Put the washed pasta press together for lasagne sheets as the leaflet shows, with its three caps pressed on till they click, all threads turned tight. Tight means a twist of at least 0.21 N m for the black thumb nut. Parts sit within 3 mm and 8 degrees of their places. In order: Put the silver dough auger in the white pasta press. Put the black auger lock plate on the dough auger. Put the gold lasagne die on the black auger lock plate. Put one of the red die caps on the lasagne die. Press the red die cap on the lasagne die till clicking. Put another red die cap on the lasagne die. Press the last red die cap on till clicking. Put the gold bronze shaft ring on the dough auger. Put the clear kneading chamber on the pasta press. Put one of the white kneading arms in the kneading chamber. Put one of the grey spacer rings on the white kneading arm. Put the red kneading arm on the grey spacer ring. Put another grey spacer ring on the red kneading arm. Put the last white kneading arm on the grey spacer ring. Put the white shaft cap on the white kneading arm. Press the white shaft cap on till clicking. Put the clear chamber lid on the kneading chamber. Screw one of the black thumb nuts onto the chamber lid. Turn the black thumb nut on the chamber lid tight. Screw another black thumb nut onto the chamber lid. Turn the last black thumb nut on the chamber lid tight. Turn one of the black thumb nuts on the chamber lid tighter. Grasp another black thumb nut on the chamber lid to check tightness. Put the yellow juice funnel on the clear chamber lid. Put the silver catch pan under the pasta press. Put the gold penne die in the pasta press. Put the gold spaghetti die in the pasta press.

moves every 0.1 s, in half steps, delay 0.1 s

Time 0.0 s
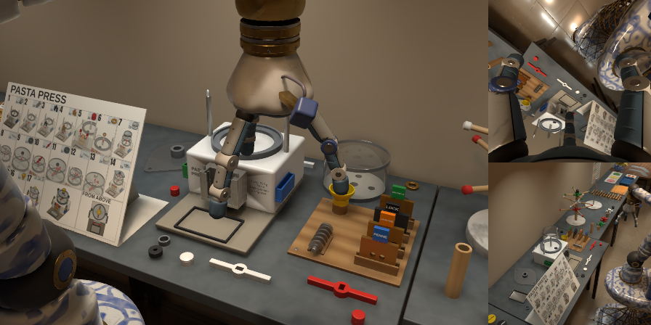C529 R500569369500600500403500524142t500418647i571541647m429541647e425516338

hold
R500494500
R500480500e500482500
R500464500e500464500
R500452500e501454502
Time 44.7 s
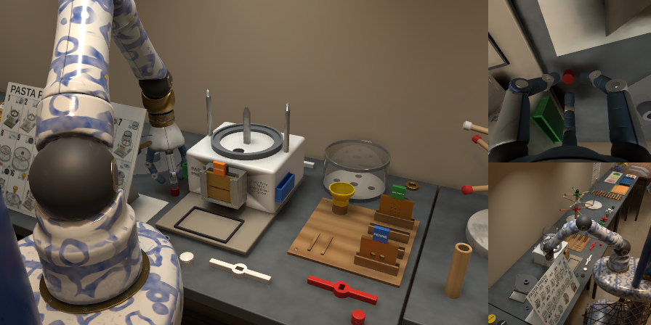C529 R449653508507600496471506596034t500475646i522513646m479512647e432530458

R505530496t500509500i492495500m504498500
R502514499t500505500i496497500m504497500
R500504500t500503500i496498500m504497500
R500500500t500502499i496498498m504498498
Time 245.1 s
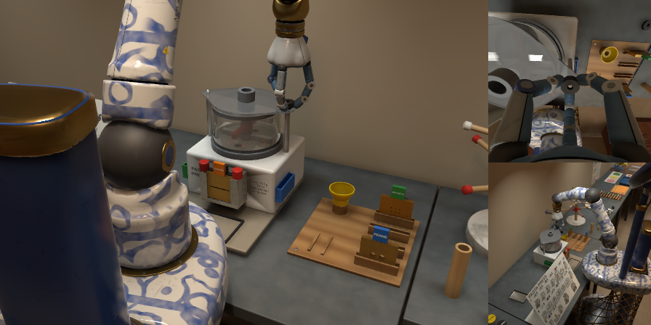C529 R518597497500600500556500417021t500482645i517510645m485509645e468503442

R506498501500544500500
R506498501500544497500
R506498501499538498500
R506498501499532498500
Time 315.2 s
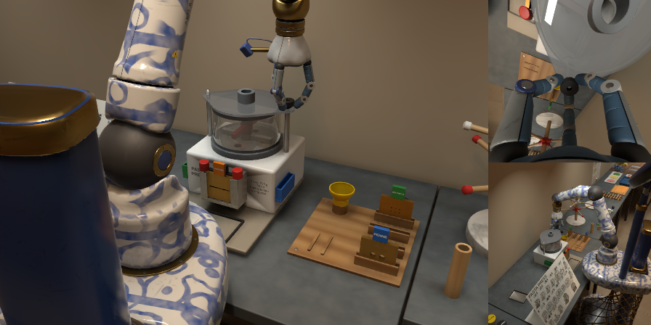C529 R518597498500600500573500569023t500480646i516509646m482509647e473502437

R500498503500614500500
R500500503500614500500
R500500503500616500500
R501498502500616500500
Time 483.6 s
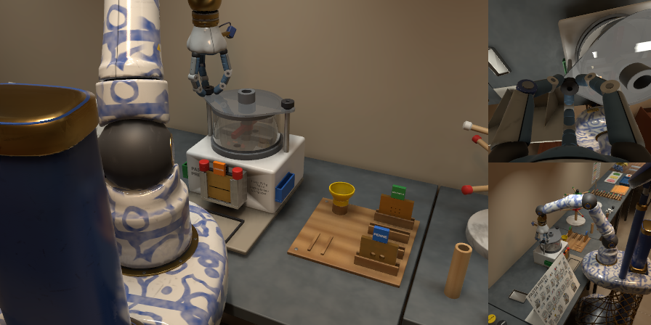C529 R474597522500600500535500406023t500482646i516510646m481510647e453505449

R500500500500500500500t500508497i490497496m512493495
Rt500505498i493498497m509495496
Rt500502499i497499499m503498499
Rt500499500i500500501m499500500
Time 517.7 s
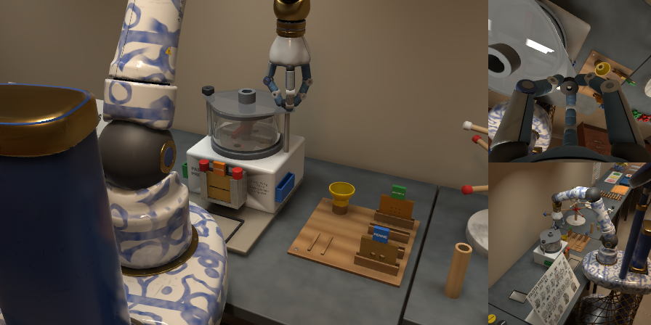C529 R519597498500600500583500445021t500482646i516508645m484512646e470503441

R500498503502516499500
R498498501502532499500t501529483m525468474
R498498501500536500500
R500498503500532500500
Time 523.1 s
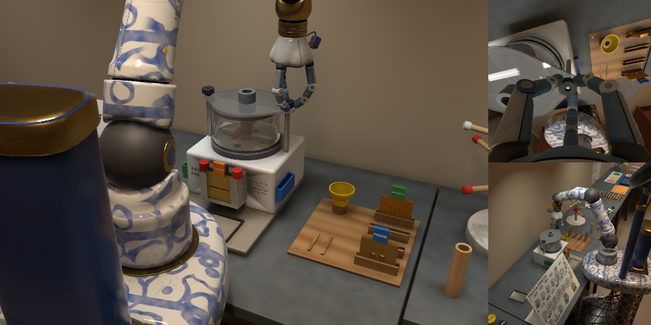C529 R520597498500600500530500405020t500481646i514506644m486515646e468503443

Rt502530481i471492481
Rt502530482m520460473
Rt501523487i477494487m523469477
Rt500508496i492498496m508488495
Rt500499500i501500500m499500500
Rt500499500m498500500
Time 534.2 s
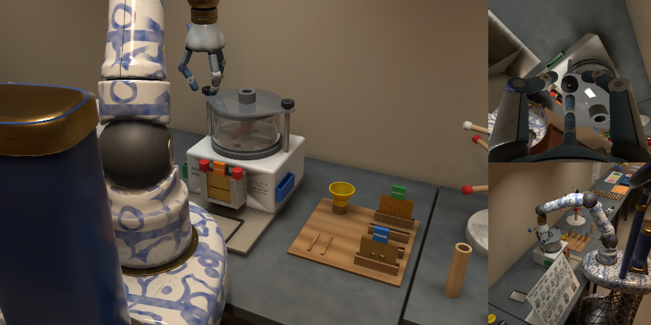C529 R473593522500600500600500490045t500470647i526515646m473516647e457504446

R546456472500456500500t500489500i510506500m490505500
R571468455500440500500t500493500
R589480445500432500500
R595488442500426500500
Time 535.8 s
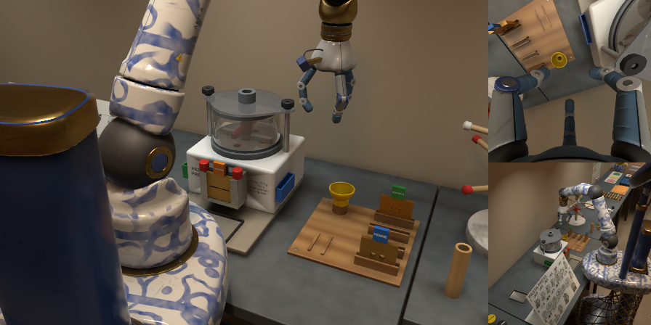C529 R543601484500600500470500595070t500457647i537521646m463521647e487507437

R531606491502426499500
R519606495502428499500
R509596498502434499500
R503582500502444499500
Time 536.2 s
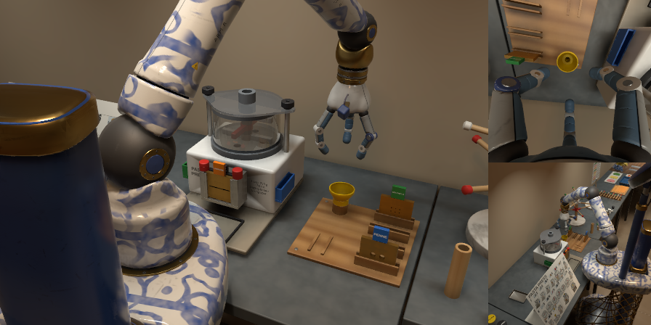C529 R549620482499600500430500572070t500457647i537521646m463521647e496513439

R500558500502462499500
R500536500502480499500
R500516500502492499500
hold
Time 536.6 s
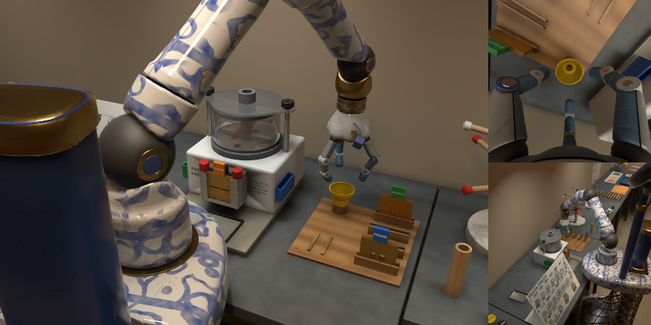C529 R549634482499600500412499547070t500457647i537521646m463521647e503519441

hold
hold
R499510498
R499522498
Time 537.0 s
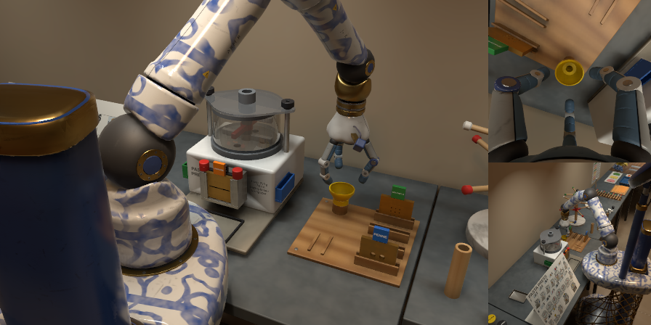C529 R549634482500600500412500547070t500457647i537521646m463521647e503519441

R500536497499502498500
R500544497
R499548498
R500546500t500503500i498499500m502499500
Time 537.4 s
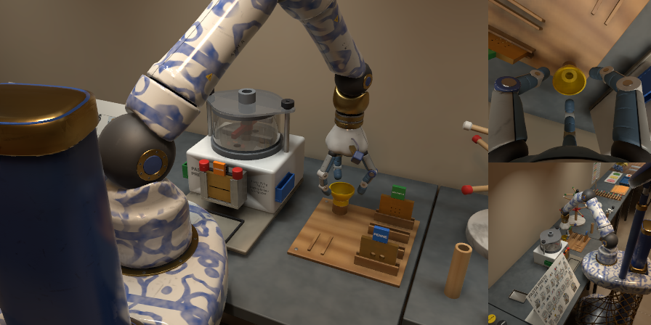C529 R549644482500600500412500548070t500457647i537521646m463521647e506523444

R500538500t500508500i493496500m507496500
R500528500t500512500i490494500m510494500
Rt500512500i490494500m510494500
R500504500t500512500i490494500m511494500
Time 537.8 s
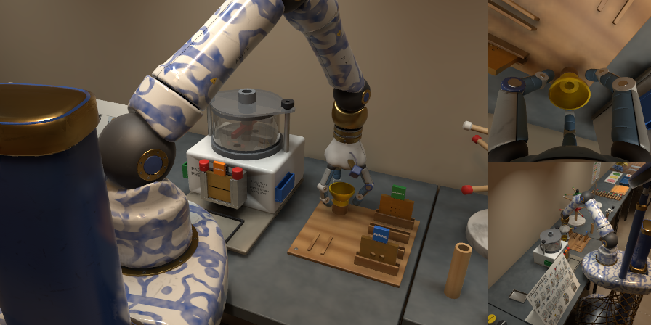C529 R549650482500600500412500548048t500469647i528516647m472516647e508527445

Rt500502500i495497500m505497500
Rt500506498i492496497m508496497
Rt500503500i498499500m502499500
Rt500504500i497498500m503498500
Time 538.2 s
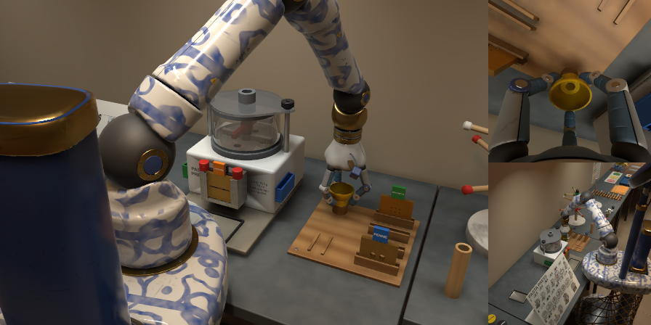C529 R549650482500600500412500548033t500476646i521512646m479512646e508527445

Rt500501499i497498499m503498499
Rt500509496i487493494m513492494
Rt500516492i479488488m521488488
R500498500t500517492i478488487m522488487
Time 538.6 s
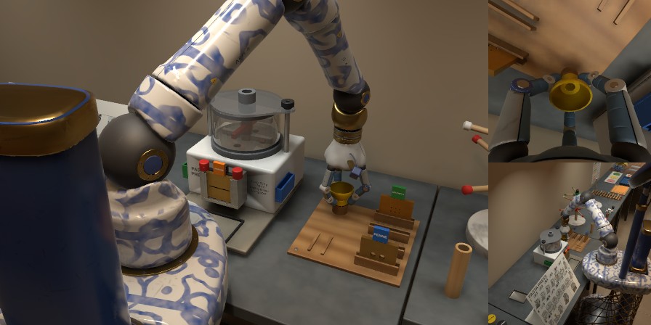C529 R549650482500600500412500548030t500477645i520511645m480511646e508527445

R500494500i479488488
R500490500
R500488500t500515493m521488488
R500486500
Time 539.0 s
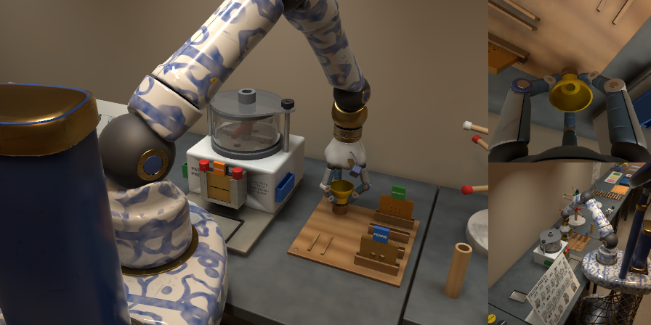C529 R549648482500600500412500548028t500478645i519511645m481511645e507526445

hold
hold
hold
R500488500
R500472500
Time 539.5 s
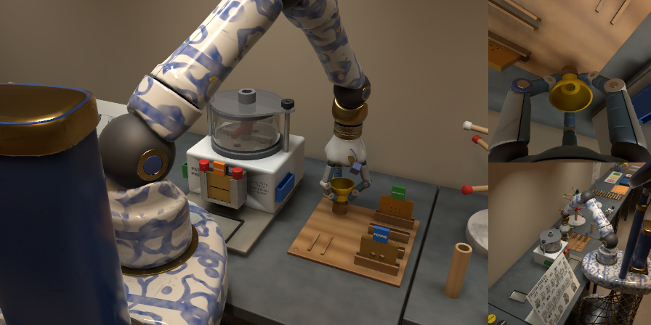C529 R549647482500600500412500548028t500478645i519511645m481511645e507525444

R496448498i479490488
R489428496
R474412489
R461404485
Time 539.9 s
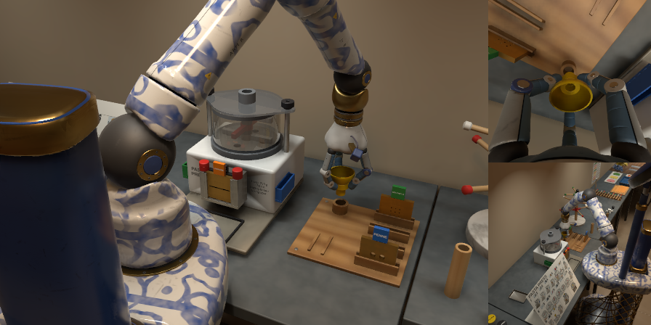C529 R548635481501600500412501548028t500478645i519511645m480511645e500516440

R449402483
R441406482500498503500
R435412484
R430416488500500503500
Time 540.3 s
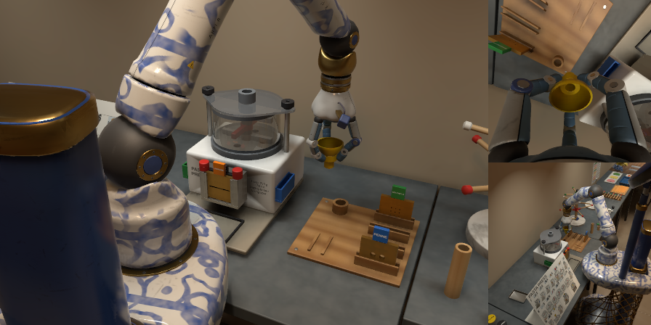C529 R537615477500600501412500547028t500478645i519511645m480511645e486504430

R423418499500500503500
R419422507
R419428522500500503500
R421436538501500504500i479490489m522489488
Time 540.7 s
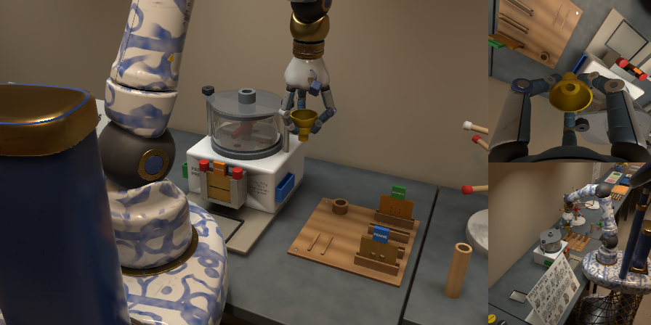C529 R521598478500600501412500547028t500478645i519511645m480511645e471497423

R427442559
R434448571
R441456584
R447464589501500504500
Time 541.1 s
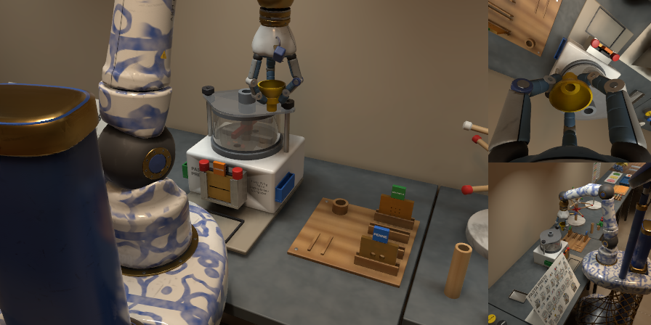C529 R508587488499600501412498547028t500478645i519511645m481511645e467497423

R457472586
R467482576
R477494555
R487504535
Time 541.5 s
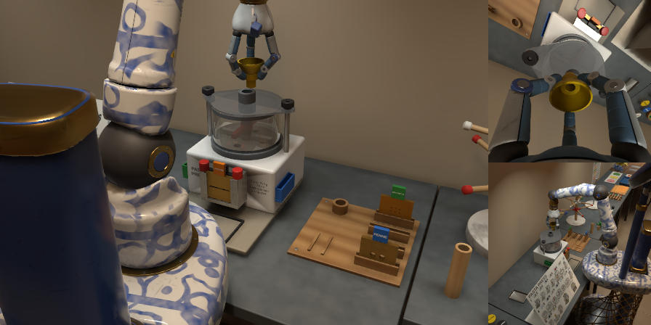C529 R497581507497600501412497547028t500478645i519511645m481511645e471500433

hold
R498502504
R500500500
hold
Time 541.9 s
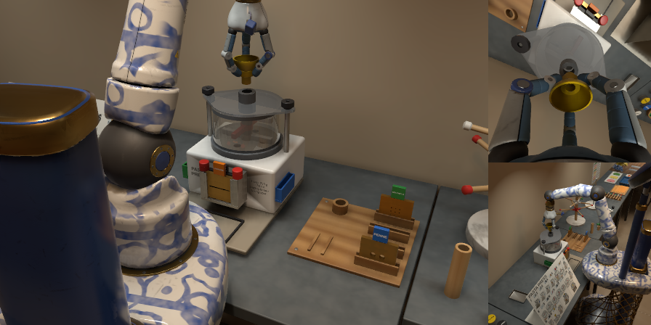C529 R496582510497600502412496547028t500478645i519511645m481511645e471501434

hold
hold
R500504497
R502510496503500500500
R502512496
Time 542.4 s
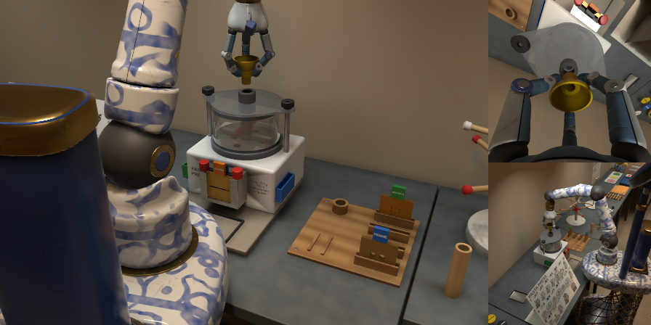C529 R496583510497600502412496547028t500478645i519511645m481511645e471500434

R502512496
R502512499
R502516499
R500522500
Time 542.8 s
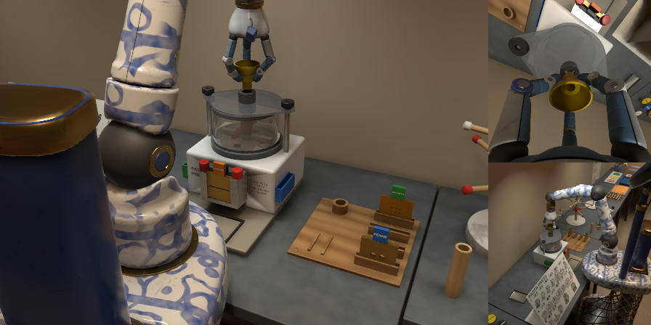C529 R497585509497600503412496547028t500478645i519511645m481511645e472501434

R500526500
R498524501t500514494m523490488
R497518500
R499510498
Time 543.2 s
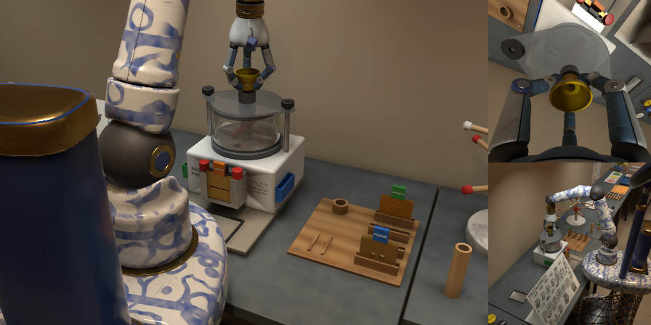C529 R497590509497600503412496547028t500478645i519511645m481511645e472501435

Ri478490488m522489487
hold
hold
R500498500500498500500t500507497i488495495m512494495
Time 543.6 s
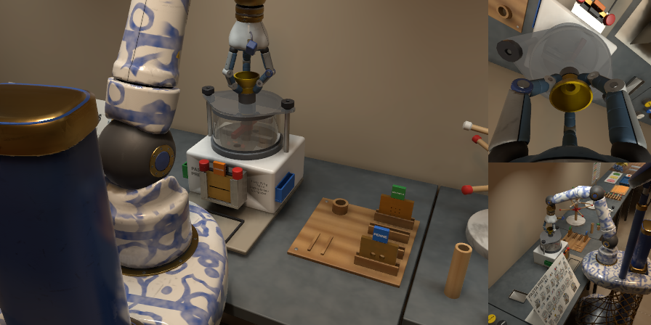C529 R497591509497600503412496547028t500478645i519511645m481512645e472501435

Rt500501500i499500500m501500500
R500500500t500499500i501500500m499500500
Rt500498500i501500500m499501500
Rt500498500i501501500m499501500
R500498500t500498500i502501500m498501500
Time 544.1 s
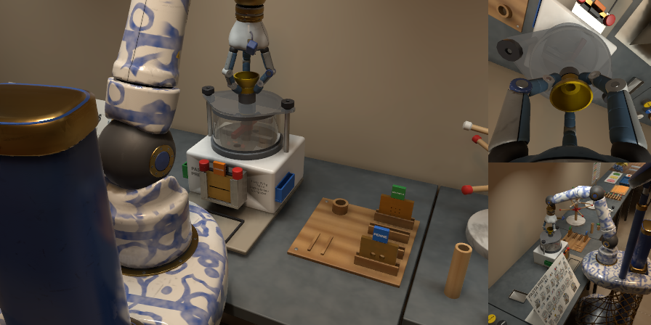C529 R497591509497600503412496546033t500476645i521512646m479513646e472501435

R500494500t500491500i508505500m492504500
R500492500t500485501i513508501m487507501
R500490500t500485501i513508501m487507501
R500488500
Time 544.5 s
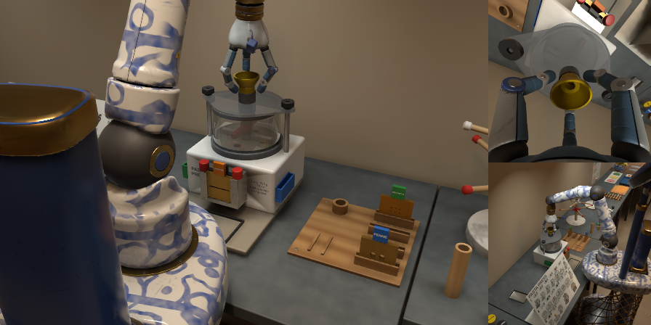C529 R497590509497600503412496547060t500462646i533519646m467519647e472501435

R500480500
R502472499t500498500m498501500
R500454500
R494440502t500503500i498498500m503498500
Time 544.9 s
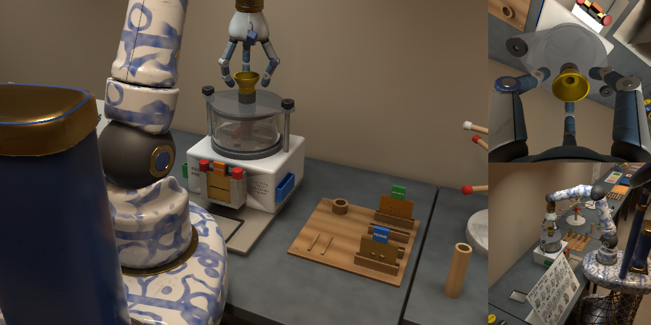C529 R497585509497600503412496547069t500458646i537521647m463521647e472501434

R469446516t500509500i493496500m508495500
R444466533t500512500i490494500m511494500
R424494549t500512500i489494500m511494500
R413516554499498498500t500512500i489494500m511494500
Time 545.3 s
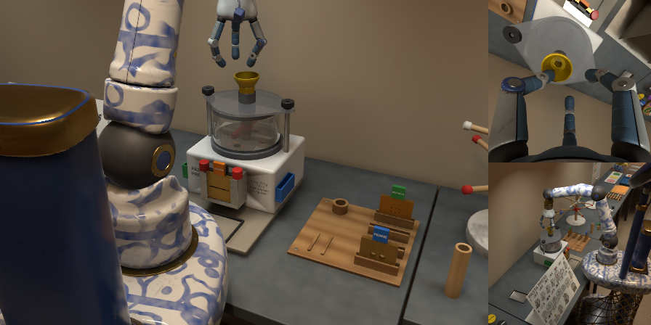C529 R487576515497600503412496547046t500469646i528516647m473515647e469501436

R410532557t500511500i490494500m509495500
R411542555500496500500t500505498i493496497m507496497
R413548554500496500500t500501500i498499500m502499500
R415554553t500502500i497498499m503498499
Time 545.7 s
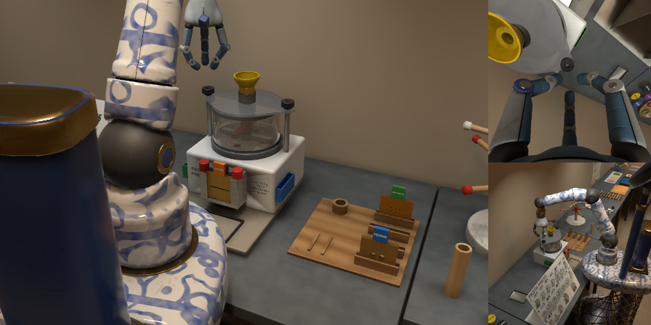C529 R468584527498600502410497544026t500478645i518511645m482510645e467505446

R416558552502498499500t500509497i489494495m511494495
R419562549502496499500t500499500i501500500m500500501
R420564547500496500500t500504499i494497498m506496498
R421568545t500497502i504503503m495503503
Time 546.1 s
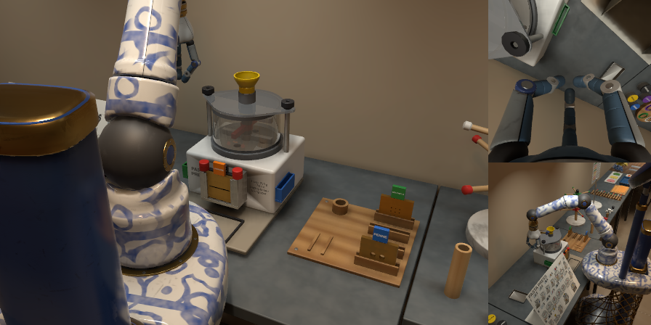C529 R450597538499600501409498542018t500482645i514508644m487508645e462513459

R423570544500498500500t500502500i498499500m503498499
R426570542502496499500t500497501i504502502m495503502
R425572540t500498501
R426574539500496500500
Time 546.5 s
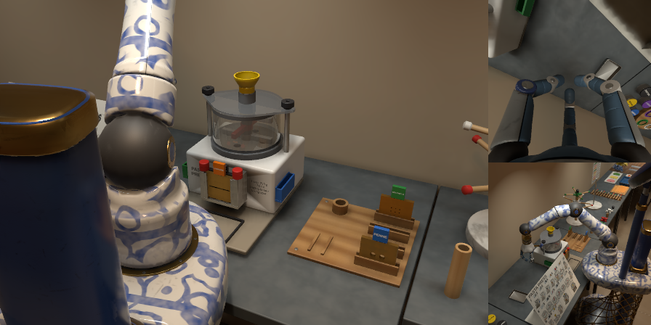C529 R436611546499600500409499541019t500481646i515509645m485508646e457521469

R428578538
R428580538
R428580535502498499500
R432580532502496499500
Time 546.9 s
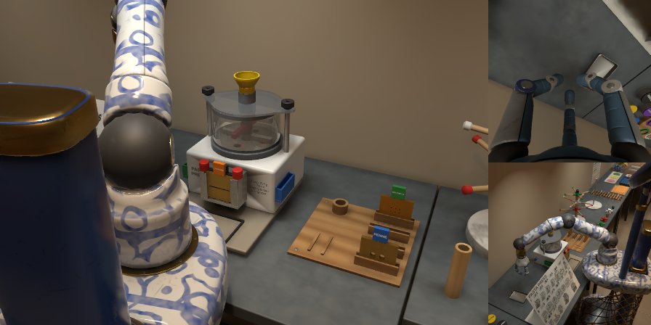C529 R418629554500600499408500539024t500480647i517510646m483510647e445541482

R441578528
R451572522
R468554514
R485534509
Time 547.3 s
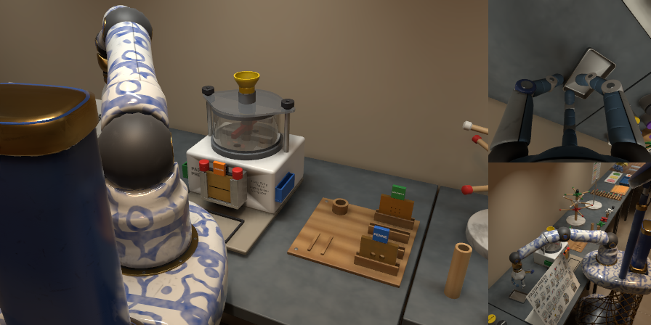C529 R408643558500600499407501537024t500480647i517510646m483510647e438554486

R496514505
hold
hold
R502500499
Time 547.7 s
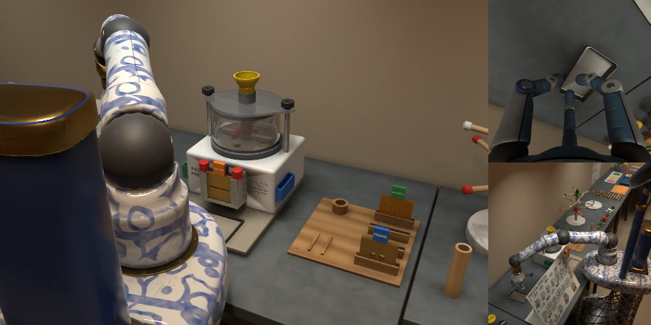C529 R407646559500600500407500537024t500480647i517510646m483510647e436559487

hold
hold
R499508498
R496522498498498501500
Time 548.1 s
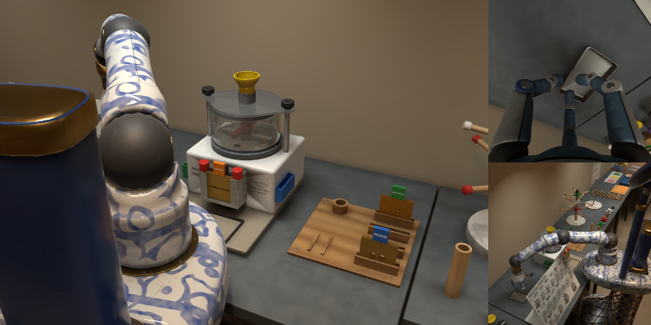C529 R407647559500600500407500537024t500480647i517510646m483510647e436559487

R495538496
R495548496t500503500i499499500m502499500
R498542497t500505500i494496500m507496500
R499530498t500505500i492495500m504498500
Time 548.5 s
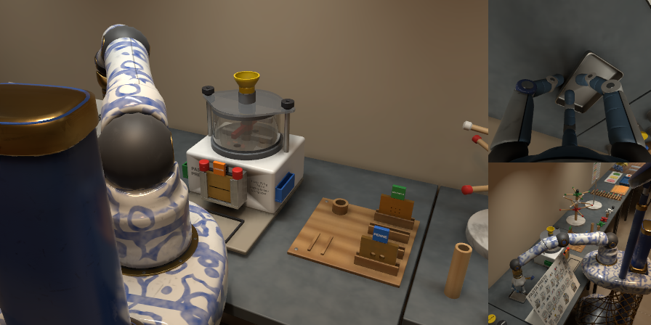C529 R406655559500600499407500537019t500483647i515509646m485509647e435565488

Rt500505500i496498500m505497500
R500504500t500505500i496498500m504497500
Rt500503499i496498499m503498499
Rt500509495i487492493m512493493
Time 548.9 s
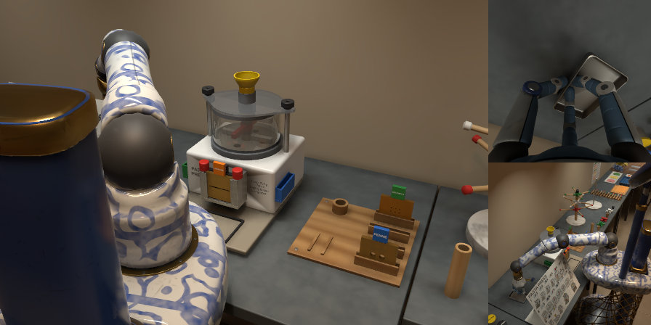C529 R406657559500600500407500537007t500488646i510506647m490506646e435566488

Rt500517490i478487484m521488485
Rt500525483i471482474m529483475
Rt500525483i473483474m528483474
Ri472482473m528483474
R500494500
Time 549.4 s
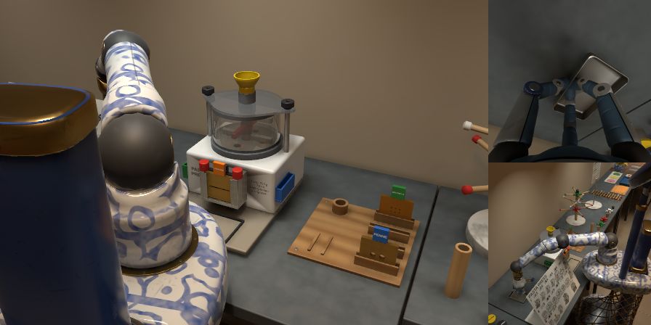C529 R406658558500600499407500537000t500491645i505504644m495504644e435566488

R500488500
R500484500
R500486500
R502490499
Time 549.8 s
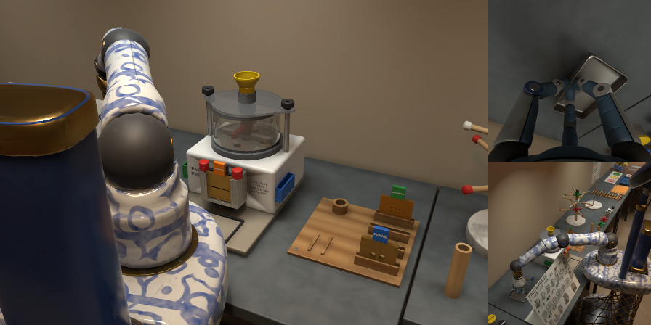C529 R406655559500600500407500537000t500491645i505504644m495504644e435565488

hold
hold
hold
R500488500
R503476498500502500500
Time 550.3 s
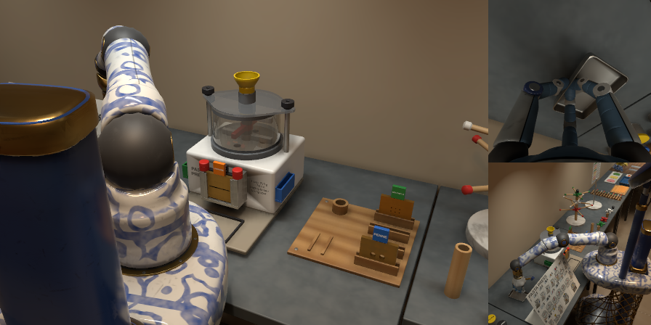C529 R406655559500600499407500537000t500491645i505504644m495504644e435564488

R514460492500510500500
R528446484500520500500
R545434476500528500500
R557426469500532500500
